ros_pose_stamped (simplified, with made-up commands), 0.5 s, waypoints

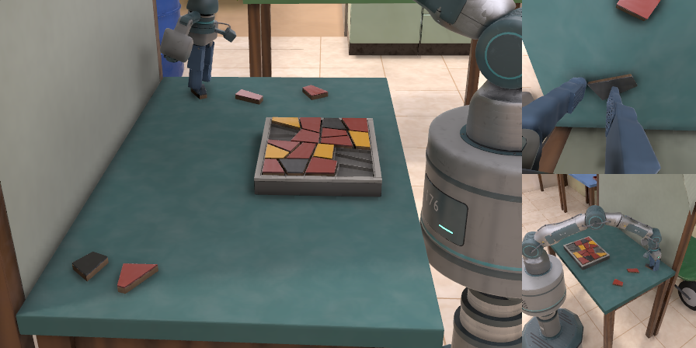R 481 -605 26, 13 -6 -99, 62 78 4, 37. Base. Camera 870 1006 604, -29 -85 -45, -94 33 -2
pose: {position: {x: 0.4811, y: -0.6055, z: 0.0255}, orientation: {x: 0.330, y: 0.942, z: -0.005, w: 0.070}}
gripper: {position: 0.0374}
base: {forward: 0.0000, left: 0.0000, turn_left: 0.000}

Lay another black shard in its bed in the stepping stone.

pose: {position: {x: 0.4574, y: -0.5945, z: 0.0268}, orientation: {x: 0.330, y: 0.942, z: -0.004, w: 0.068}}
base: {forward: 0.0002, left: 0.0000, turn_left: 0.000}
